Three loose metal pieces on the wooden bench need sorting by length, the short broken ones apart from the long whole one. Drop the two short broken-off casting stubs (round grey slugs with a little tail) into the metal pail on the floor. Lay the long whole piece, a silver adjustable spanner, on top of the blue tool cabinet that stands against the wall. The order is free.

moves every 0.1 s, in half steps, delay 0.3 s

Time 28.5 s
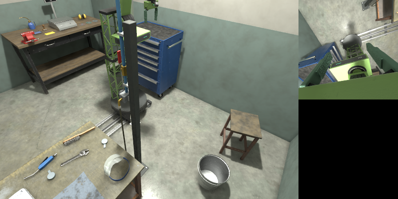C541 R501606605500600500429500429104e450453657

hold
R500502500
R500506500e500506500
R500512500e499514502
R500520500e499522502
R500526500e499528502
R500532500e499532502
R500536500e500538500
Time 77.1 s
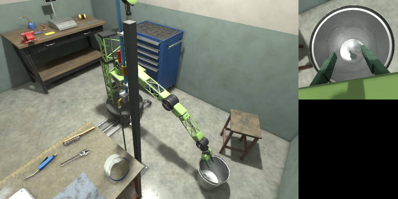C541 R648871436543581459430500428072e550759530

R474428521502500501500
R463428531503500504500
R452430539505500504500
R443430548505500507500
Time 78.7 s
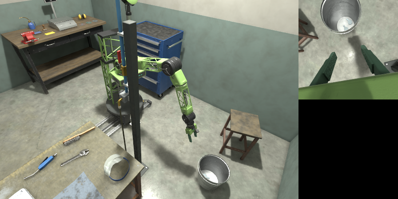C541 R600821477526593475431500428072e541660534

R419458570514500513500
R419456570514500513500
R420452568512500512500
R420450568512500512500
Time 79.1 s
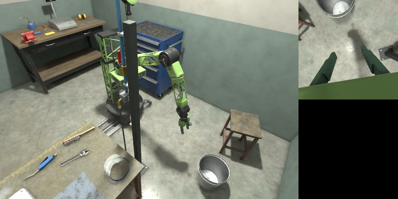C541 R582812492518597483431500428072e535644539

R423448567512500512500
R424446565510500512500
R425444563511500510500
R427438562509500509500
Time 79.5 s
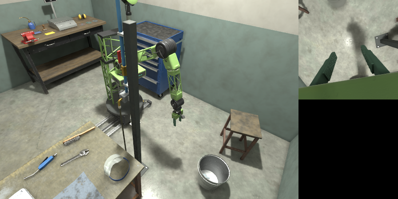C541 R566802506511599490431500428072e529633543

R429436559507500508500
R431434560506500505500
R433434556506500505500
R433430554
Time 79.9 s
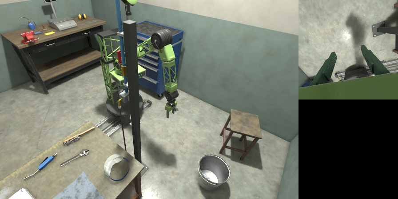C541 R548788521503600497431500428072e518613552

R433430554
R433428554
R434430552
R434430552
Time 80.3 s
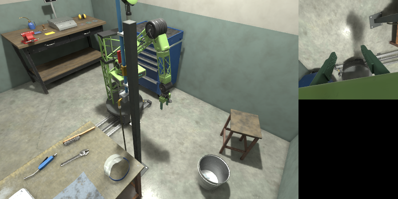C541 R534775532501600500431501428072e510602559

R433430554
R436430553
R437434552
R445442544
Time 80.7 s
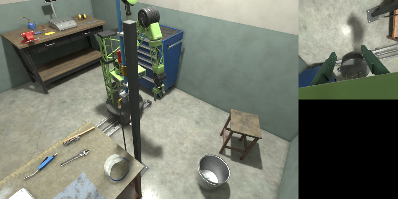C541 R520759544501600500431501428072e495586571

R456450536
R473470523
R488488510
hold
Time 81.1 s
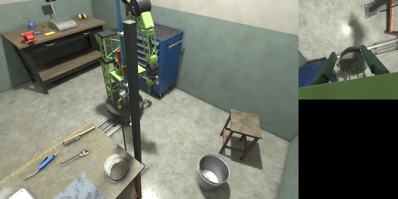C541 R505743556501600500431501428072e477571588

hold
B500500498
B500500492
B500500482
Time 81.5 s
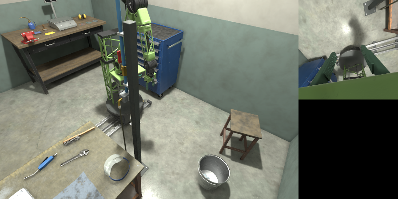C541 R502741559501600500431501428072e476569590

B500500470
B500500459
B501500450
B501499443
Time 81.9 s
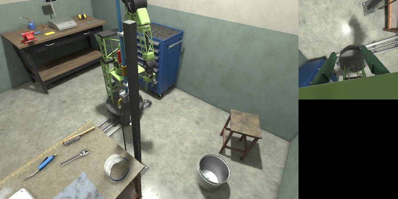C541 R499741555500600500428501430072e472570587

B500499436
B500500430
B500500425
B500500423
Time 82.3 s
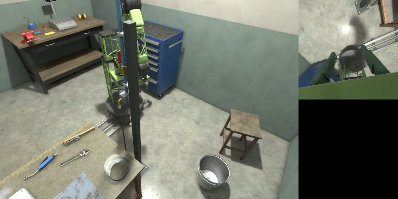C541 R481741544501600500418501443072e459570579

B500500422
B500500423
B500500425
B500500428
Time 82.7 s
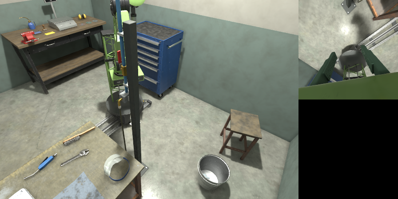C541 R453741532501600500407501463072e439570572

B500500433
B500500441
B500500449
B500500457
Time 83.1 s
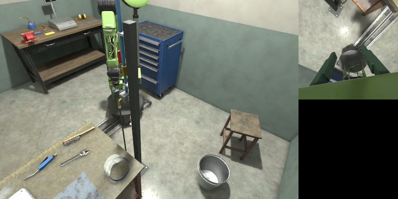C541 R423741528501600500401501485072e419570569

B500500467
B500500478
B500500489
hold
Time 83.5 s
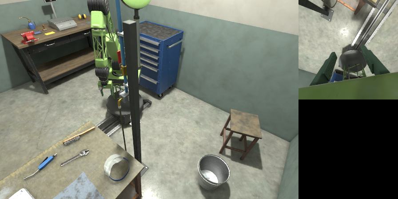C541 R404741529501600500400501500072e407570570

hold
hold
hold
R493500470500506500500
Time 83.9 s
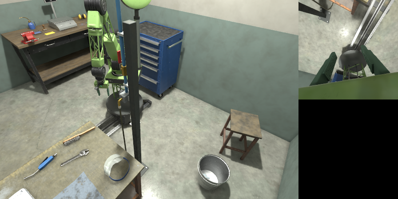C541 R400741529501600500400501503072e405570570

R482500438502514501500
R475502414502518501500
R473502405499518502500
R472502397499520502500
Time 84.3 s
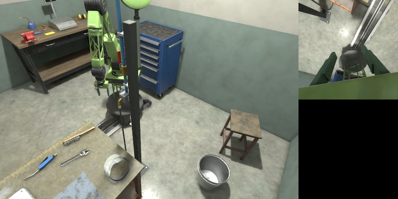C541 R400740527501600500400501504072e405570569

R472504397500520500471
R472504397498520499500
R472506397498522499500
R474508398497524501500
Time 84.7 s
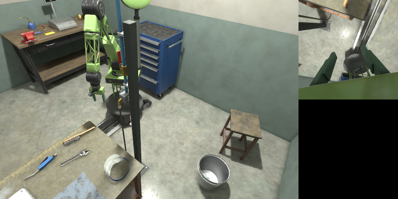C541 R393741503500600501402500521072e402577556

R475508396499524502500
R477508397500522500500
R477514397498522499500
R477518397497524501500
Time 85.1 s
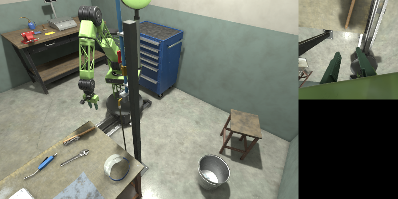C541 R388742484500600500406500535043e399583547

R479522398499524502500
R480528399500524500500
R482530400498524499500
R482532400497522501500
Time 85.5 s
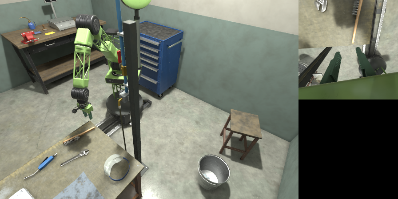C541 R382745458500600501415500553043e395597531

R481534402497522501500
R481538402500522500500
R482540404500520500500
R486544411497518501500
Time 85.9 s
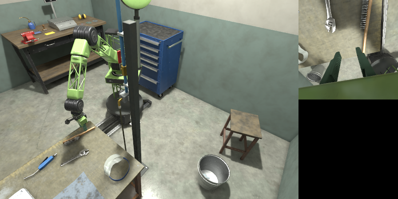C541 R378751439500600501424500565043e393607520

R487544422497518501500
R490546444498518499500
R493542463498516499500
R495526482
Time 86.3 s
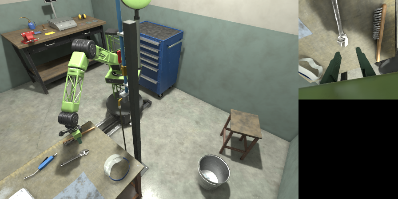C541 R374761416500600501437500578043e390628504

R499510493499502502500
hold
R500502500
hold
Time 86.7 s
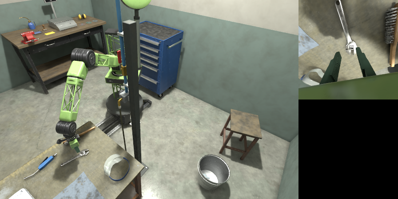C541 R373768409500600500444500583043e389635499

R500500500
hold
hold
R502500501
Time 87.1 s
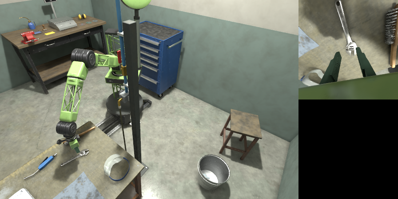C541 R373768409500600500444500583043e390635499

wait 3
R486520493
R470544488498498499500
R468566489
R477568493500496500500
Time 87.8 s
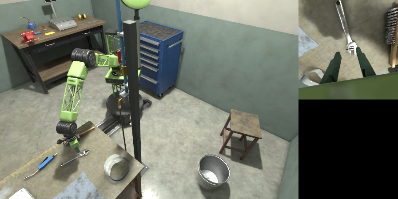C541 R373768409500600500444500583043e390635499

R489566495
R496556498500496500500
R500540500
R500530500
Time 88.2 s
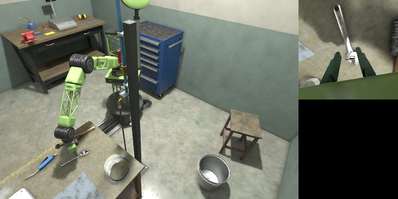C541 R367780407500600500443500582043e385644495

R500516500
hold
hold
R500500500500500500470
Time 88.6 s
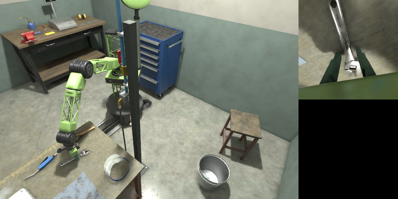C541 R367791407500600500441500581043e384651491

hold
hold
hold
hold
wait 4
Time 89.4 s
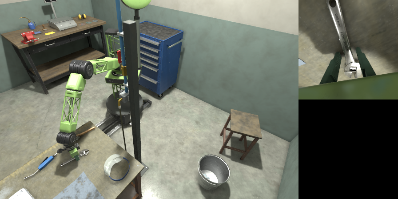C541 R367791407500600500441500581038e384651491

hold
hold
hold
R500476500
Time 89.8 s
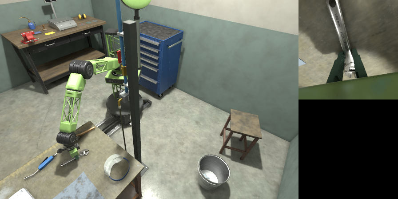C541 R367791407500600500441500581024e384651491

R501450503
R502422514
R505410527
R508404546
R512410562
R514416571
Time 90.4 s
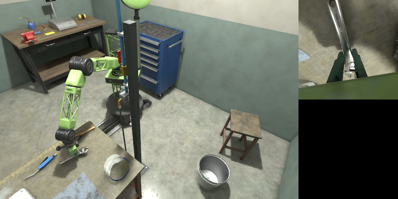C541 R367782408500600500441500581024e385644495

R514420576
R514424580
R514428585
R515430588
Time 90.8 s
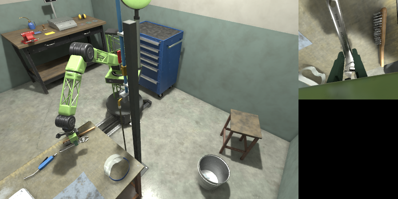C541 R370760422500600499441500581024e388619511

R517432588
R517434588
R517436588
R516436590
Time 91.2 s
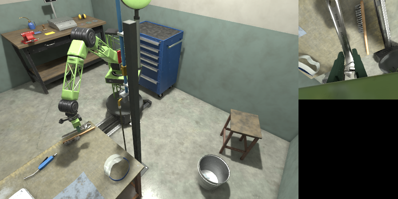C541 R373744441500600499441501581024e391601527

R516436590
R516436590
R516436590
R516434590
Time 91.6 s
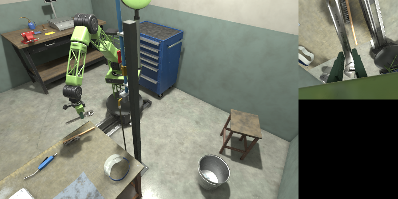C541 R376732458500600499441501581024e394589540

R515434588
R515434588
R515432588
R514432589
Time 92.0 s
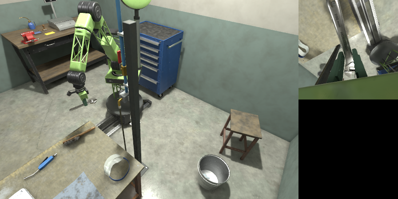C541 R380717480500600499441501581024e399573565

R513432587
R513432587
R513430587
R515430588
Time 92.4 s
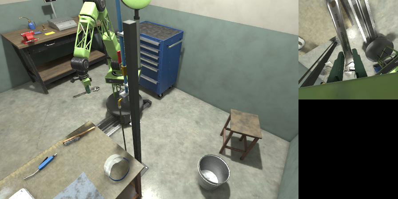C541 R384702499500600499441501581024e403562588

R516432586
R515434583
R514436580
R514446571
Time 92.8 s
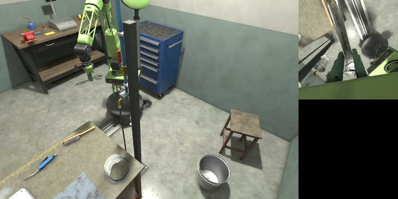C541 R387688518500600500441500581024e409556612

R509456558
R505474531
R502490510
hold
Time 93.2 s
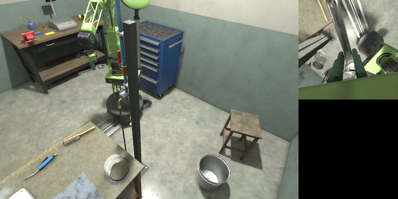C541 R390676533500600499441500581024e413553629

hold
hold
B500500502
B500500506
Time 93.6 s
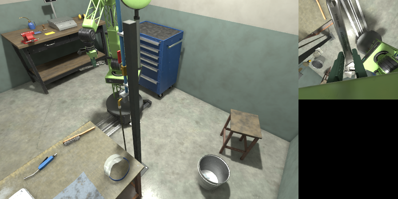C541 R390673537500600500441500581024e414553635

B500500511
B499500516
B499500520
B500501524
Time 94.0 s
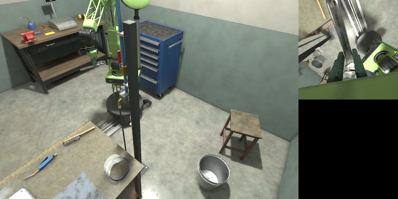C541 R392673537500600500440500580024e414553635

B500501529
B499500533
B499500537
B499501541
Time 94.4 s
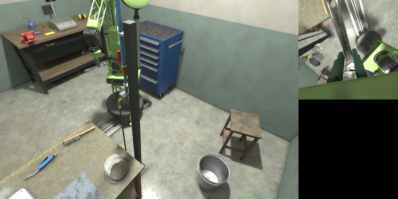C541 R400673535500600500435500576024e416553635

B499501545
B499501549
B499501553
B498502556
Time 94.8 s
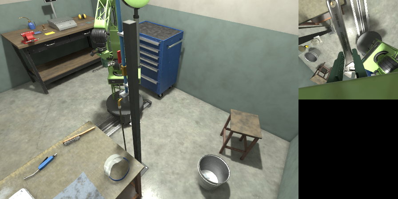C541 R417673535500600500425500567024e420553635

B498502559
B498502562
B498503566
B498503569
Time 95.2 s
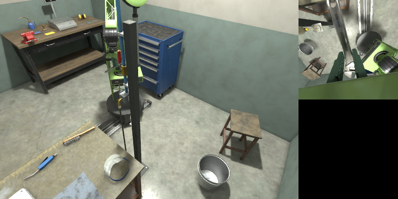C541 R436673537500600500416500555024e423553636

B498503571
B498504573
B498504576
B499504578
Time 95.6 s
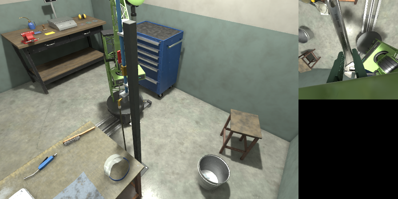C541 R465673545500600500406500534024e430553639

B499505580
B498505582
B499506583
B500506584
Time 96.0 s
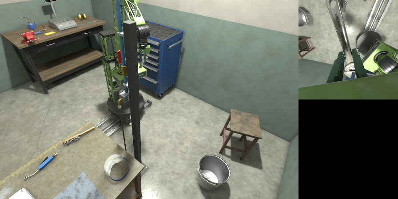C541 R490673558500600500401500514024e435553642

B499506585
B500506586
B501506586
R500500500 B501506586
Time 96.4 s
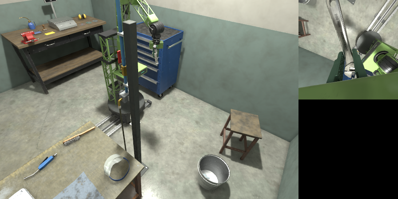C541 R516673581500600500401500489024e442553648

B501506586
B502506586
B502506586
B502506585
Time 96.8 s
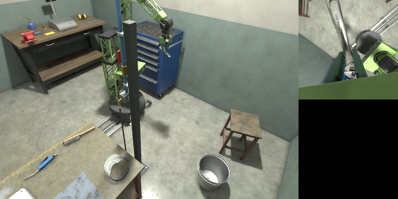C541 R538673614500600500408500460024e448553658

B503505584
B503505582
B503504581
B503504580
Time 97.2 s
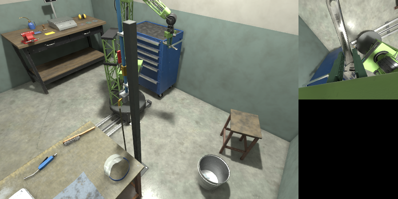C541 R549673643500600500420500440024e451553664

B503504578
B504503576
B503503573
B503503571
